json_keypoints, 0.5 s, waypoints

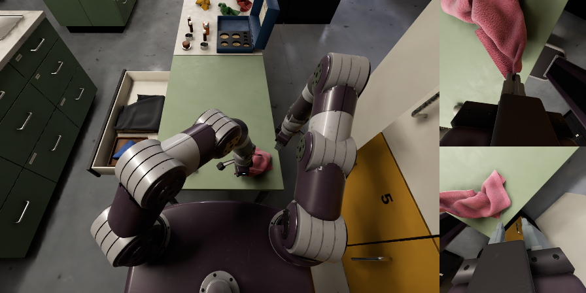R 457 -274 262, 5 0 -100, 78 -63 4, 38. L 348 -88 198, 1 0 -100, -99 -14 -1, 5. Base. Head 0 60. Camera 10 -2 1024, 50 0 -87, 0 -100 0
{"right": {"points": [451.7, -274.8, 382.3, 434.9, -256.3, 261.4, 480.1, -292.5, 263.5]}, "left": {"points": [347.6, -87.8, 317.9, 336.3, -89.9, 197.8, 360.7, -86.5, 198.0]}, "base": [0.0, 0.0, 0.000], "head": [0.000, 1.049]}

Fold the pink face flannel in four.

{"right": {"points": [435.5, -276.1, 368.8, 415.5, -264.8, 247.5, 470.5, -282.8, 250.6]}, "left": {"points": [347.9, -87.4, 318.0, 338.8, -89.2, 197.9, 358.6, -86.4, 198.1]}, "base": [-0.5, -0.1, 0.000]}
